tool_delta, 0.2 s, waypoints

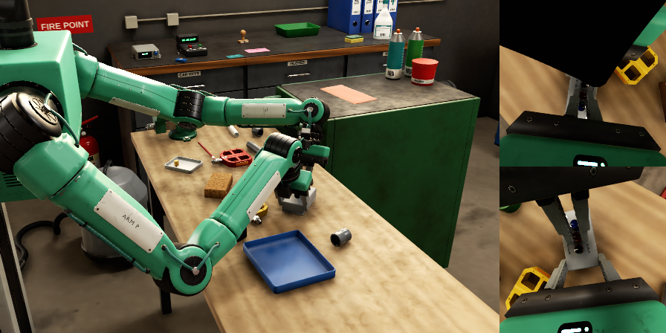R 112 673 1194, 18 90 39, 90 0 -43, 59. L 134 651 1239, -19 91 -37, -89 0 45, 14. Base. Camera 1524, 0 43 90, 100 1 0

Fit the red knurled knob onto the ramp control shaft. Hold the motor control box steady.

R499500502500500500490 L499500500500499500486 B500500500
